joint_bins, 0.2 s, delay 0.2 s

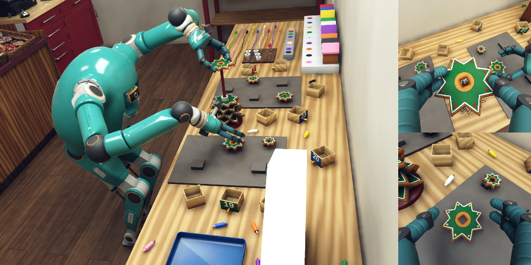R joints 74 79 -27 94 -86 58 -110, 659 -281 74, 56 47 -68, 71 -69 11, 79, tips 0 -49 145, 12 47 146, -12 48 146. L joints 136 34 -59 84 -114 89 -40, 602 -100 269, 67 -24 -70, -43 -90 -10, 65, tips 0 44 145, 12 -34 147, -12 -41 147. Torso joints 349. Base. Camera 920 -1399 866, -27 79 -56, 96 23 -14

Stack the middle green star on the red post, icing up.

128 128 128 128 128 128 128 160 128 128 128 128 128 128 128 128 128 126 128 127 130 126 127 130 102 128 128 128 128 128 128 128 129 127 128 128 128 128
